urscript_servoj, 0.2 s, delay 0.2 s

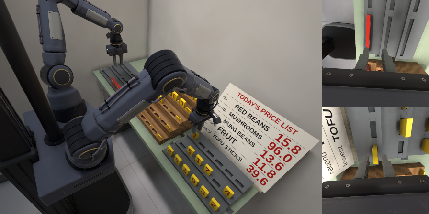R joints 3 41 -4 84 -22 54 -84, 538 -270 74, 1 0 -100, -100 -2 -1, 27. L joints 15 15 3 106 -24 58 -89, 409 330 156, 0 0 -100, 100 1 0, 27. Torso joints 541. Base. Camera 26 -630 737, 45 59 -67, 83 -55 8
servoj([0.0533, 0.7223, -0.0668, 1.4735, -0.3840, 0.9375, -1.4626]) # right
rq_move(192) # right
servoj([0.2547, 0.2547, 0.0490, 1.8460, -0.4196, 1.0060, -1.5466]) # left
rq_move(192) # left
set_torso([0.541])
set_base([0.000, 0.000, 0.0000])

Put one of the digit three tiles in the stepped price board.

servoj([0.0712, 0.7800, -0.0738, 1.4803, -0.3952, 0.8690, -1.4546]) # right
